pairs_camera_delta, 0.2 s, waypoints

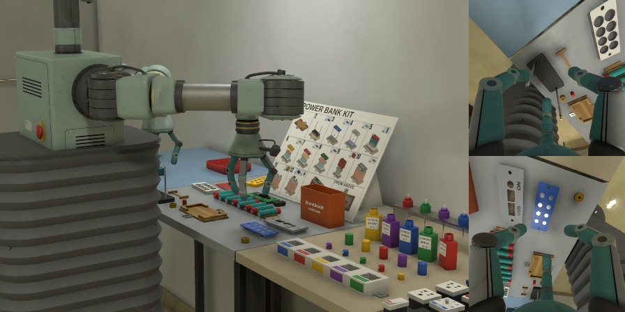R 34 88 1937, 1 98 20, -96 6 -27, 67, tips 0 -45 146, 35 20 146, -35 20 146. L -223 17 2283, 1 98 20, 89 -10 44, 67, tips 0 47 147, 34 -19 145, -34 -19 145. Base. Camera 577, -1 -98 -20

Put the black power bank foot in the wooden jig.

R: position x=+15 y=+46 z=-9 rotation rx=-0.1 ry=-12.0 rz=-2.3 grip=+9 thumb thumb_x=+0 thumb_y=-2 thumb_z=+1 index index_x=+5 index_y=+3 index_z=+1 middle middle_x=-5 middle_y=+3 middle_z=+1 | L: position x=-9 y=+49 z=-17 rotation rx=-0.2 ry=-2.7 rz=-0.6 grip=+18 thumb thumb_x=+0 thumb_y=+3 thumb_z=+0 index index_x=+11 index_y=-6 index_z=+1 middle middle_x=-10 middle_y=-6 middle_z=+1 | base forward=+0 left=+0 turn_left=+0.0
